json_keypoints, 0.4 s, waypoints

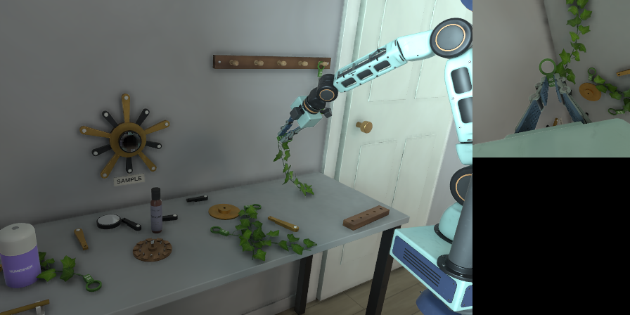R 605 284 292, 66 18 -73, -70 -20 -69, 16. Base. Camera -587 801 635, 91 -26 -32, -25 -97 5
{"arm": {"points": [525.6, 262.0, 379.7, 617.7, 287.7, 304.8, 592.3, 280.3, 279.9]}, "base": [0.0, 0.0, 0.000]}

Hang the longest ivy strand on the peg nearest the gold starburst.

{"arm": {"points": [524.2, 289.3, 413.5, 625.8, 324.5, 357.7, 612.7, 307.7, 332.9]}, "base": [-0.1, 0.0, 0.000]}
